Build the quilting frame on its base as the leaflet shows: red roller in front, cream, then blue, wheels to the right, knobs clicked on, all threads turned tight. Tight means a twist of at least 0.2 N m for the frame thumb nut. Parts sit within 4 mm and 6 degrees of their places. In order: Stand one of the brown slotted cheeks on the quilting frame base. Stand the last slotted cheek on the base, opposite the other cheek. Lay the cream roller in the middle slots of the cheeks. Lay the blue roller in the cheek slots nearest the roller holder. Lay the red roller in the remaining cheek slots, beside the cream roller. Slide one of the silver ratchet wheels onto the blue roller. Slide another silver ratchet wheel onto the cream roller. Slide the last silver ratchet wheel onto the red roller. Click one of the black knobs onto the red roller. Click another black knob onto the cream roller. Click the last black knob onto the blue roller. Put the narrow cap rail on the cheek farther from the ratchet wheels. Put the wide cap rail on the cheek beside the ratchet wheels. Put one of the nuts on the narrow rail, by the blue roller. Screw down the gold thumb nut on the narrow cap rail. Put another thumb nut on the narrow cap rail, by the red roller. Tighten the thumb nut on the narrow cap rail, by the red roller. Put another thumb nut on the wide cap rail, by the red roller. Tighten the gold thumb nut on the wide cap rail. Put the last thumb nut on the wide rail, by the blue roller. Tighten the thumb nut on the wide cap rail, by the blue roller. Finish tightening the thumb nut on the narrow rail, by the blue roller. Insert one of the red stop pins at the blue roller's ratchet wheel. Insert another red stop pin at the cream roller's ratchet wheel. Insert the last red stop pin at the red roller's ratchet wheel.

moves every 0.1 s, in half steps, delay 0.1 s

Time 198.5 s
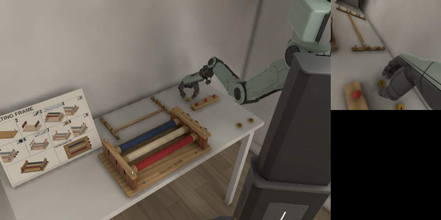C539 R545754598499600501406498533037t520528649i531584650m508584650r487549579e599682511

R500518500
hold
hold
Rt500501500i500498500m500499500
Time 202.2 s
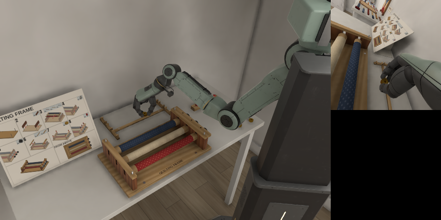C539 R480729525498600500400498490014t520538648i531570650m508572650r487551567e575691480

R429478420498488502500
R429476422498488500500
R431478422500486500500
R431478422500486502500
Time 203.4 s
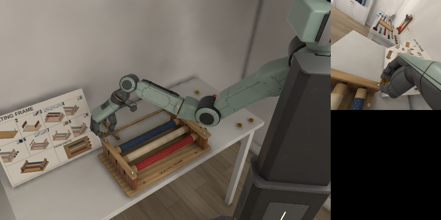C539 R442723481498600499406498465014t519538648i531570650m508572650r487551567e551678471

hold
hold
hold
hold
hold
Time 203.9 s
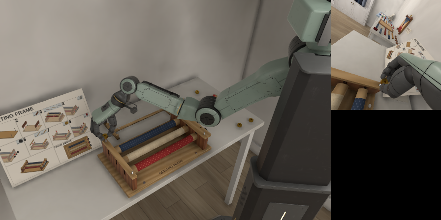C539 R442724482497600499406497465014t519538648i531570650m508572650r487551567e551679471

R502500502
hold
R502498500t502523492i498488495m499487494
hold
hold
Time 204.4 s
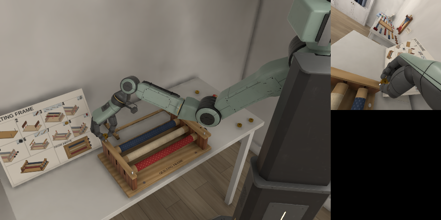C539 R442724482497600499406497465014t519538648i531570650m508572650r487551567e551679471

R500508500502500500500
R498516500
R500518498
R500514500
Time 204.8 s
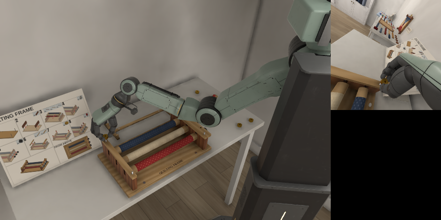C539 R442726482498600500406498465014t519538648i531569650m508572650r487551567e551679471

R500514500
R500514500
hold
hold
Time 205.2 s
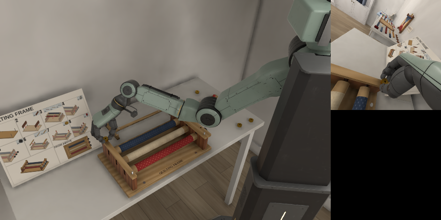C539 R442729482498600499406498465014t519538648i531569649m508572650r487551567e552679471

R500504502
hold
Rt502518495i498492497m500490496
Rt501506499i499497499m500497499
Rt500499500i500501500m500501500
hold
Ri500501500m500501500
Rt500499500m500501500
Rt500497500i500503500m500503500
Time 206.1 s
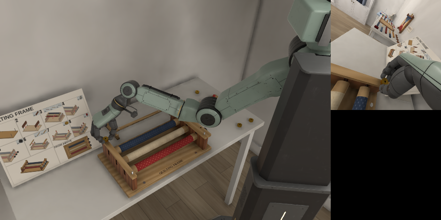C539 R442730482497600499406497465018t519535649i532571650m508574650r487551567e552679471

Rt500493500i500509500m500508500r500499504
Rt500495500i500510500m500508500r500497507
Rt500498500i499507500m500504500r500497508
R498500504t500501500i499502500r500499507
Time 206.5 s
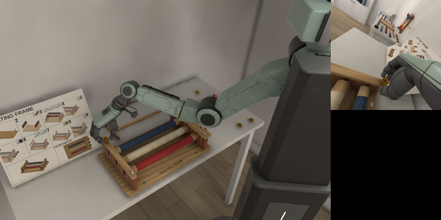C539 R442730482498600500406498465032t519530649i532581650m508581650r487549572e552679471

R491498528498500502500r500500505
R484498545498500504500t500501500i500499500r500500504
R478500513
R481500465
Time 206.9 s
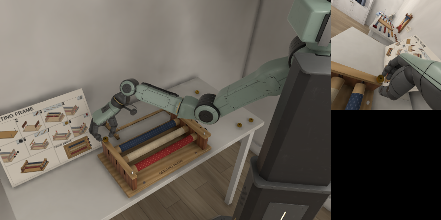C539 R439730488496600499406496465031t519531649i531581650m508581650r487548579e549675474

R504498438
R530498437
R547500460t508506500
R548500500t505507499
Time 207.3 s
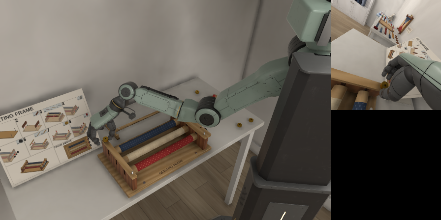C539 R442730476496600499407496465033t518529649i531581650m508581650r487548579e555682468

R527502541t501502500
R498502566
R470502565t499499500m499493498
R457502543m499490498
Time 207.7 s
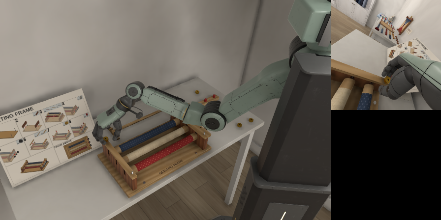C539 R446729483495600499407495464034t520532649i532583650m509588652r487548579e556682471

R460502501i498494499m500497499
R473498459m500501500
R502498436
R530498437
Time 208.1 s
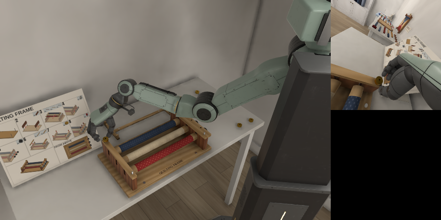C539 R438730483496600499406496465033t515528649i531580650m508580649r487548579e549677471

R547500460t507506500
R546500500t505507500
R525502541t501502500
R498502566
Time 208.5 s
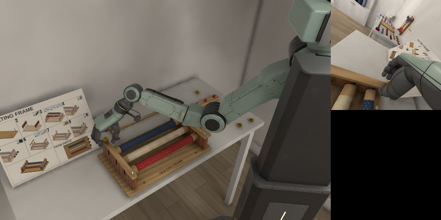C539 R446730477495600499406495465030t520532649i530580650m508581650r487548579e557684468

R472502567t499499500i500501500m499494499
R457502543m499491498
R460500501i499494499m500497499
R473498459
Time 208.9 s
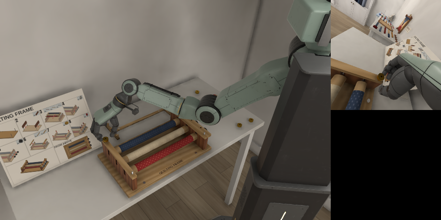C539 R441730488496600498407496465031t520532649i531583650m508581650r487548579e550677474

R502498438i500499500m500501500
R530498437
R547500460t508506500
R546500500t505507499
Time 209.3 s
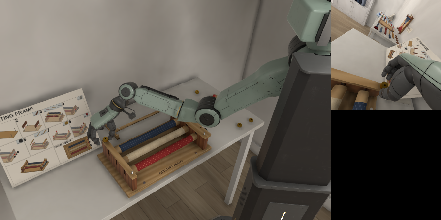C539 R441730478496600499406496465035t516527649i531580650m508580649r487548579e552680469

R525502543t501502499
R498502568t499500500
R472502567m499494499
R457504543m500491498
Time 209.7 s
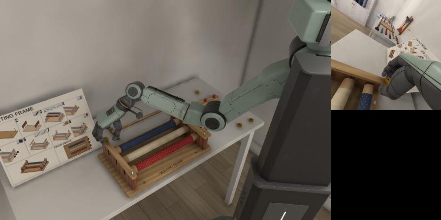C539 R446729482495600499407495464034t520533648i531583650m508588651r487548579e556682471

R460502501i498494499m500497500
R473498459m500499500
R502498436m500501500
R530498439
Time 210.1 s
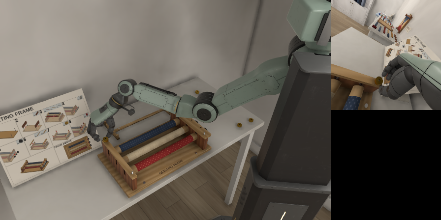C539 R438730484496600498406496465030t518531649i530580650m508580650r487548579e548676472

R547500460t508506499i501500500
R546498500t506506499
R525500543t501501500
R498502568
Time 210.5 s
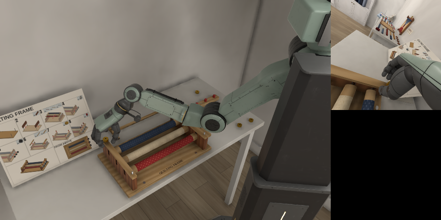C539 R447729477495600499407495465030t521532648i531580650m509583650r487548579e557684469

R470504567m499494499
R458504547m499490498
R471500527i498494499m500497499
Rm500499500
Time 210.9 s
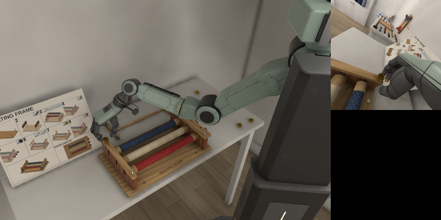C539 R440730489496600498407496465030t520531649i531581650m508580650r487548579e549676475

R500498500i499500500m500501500
hold
R498500496i500501500
R487500474
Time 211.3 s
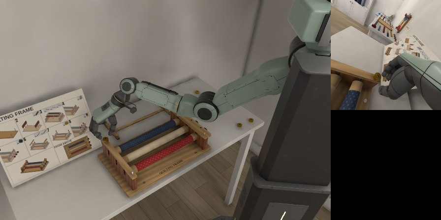C539 R440730489496600499406496465030t520531649i530580650m508580650r487548579e549676475

R482500451
R504498438
R532500441
R547502462t508507499
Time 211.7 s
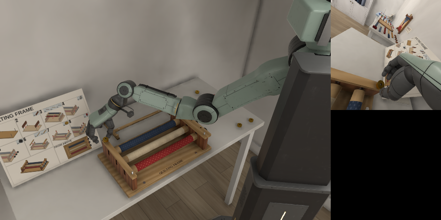C539 R438730481496600499406496465036t512525649i531581650m508580650r487548579e550677471

R546500500t505507499
R525500543t501502500
R500502568
R472502567t499499500
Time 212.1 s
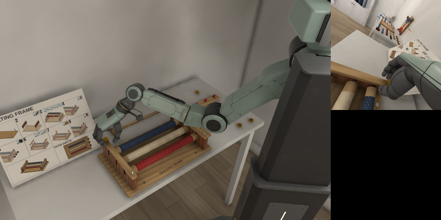C539 R446729481495600499407495464033t520533649i531581650m509589652r487548579e556682471

R455504544m499491498
R458500501i499493499
R475498459i500497500m500499500
R504498436i500499500m500501500
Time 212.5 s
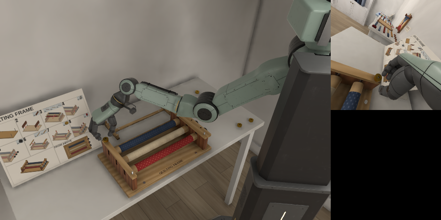C539 R439730487496600498407496465030t520532648i531581650m508580650r487548579e549675474

R530498437
R547500460t507506500i500501500
R546500502t505506500
R525502543t501502500
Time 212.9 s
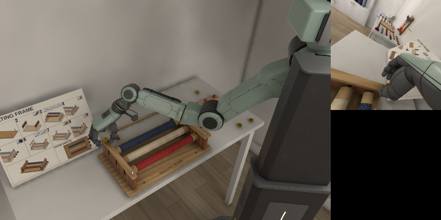C539 R444729476496600499406496465031t519530649i531580650m508581650r487548579e555682468

R498502568t499500500
R472502567t499499500m499494499
R455504544m499490498
R458502501i498493499m500497500
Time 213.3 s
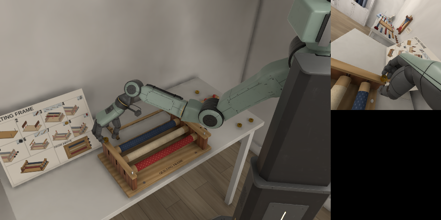C539 R444730485496600498407495464033t519532649i532586651m508583650r487548579e553680472

R473498459i499497500m501500500
R504498438i500499500m500501500
R532498439m500501500
R547500460t507506500i500501500
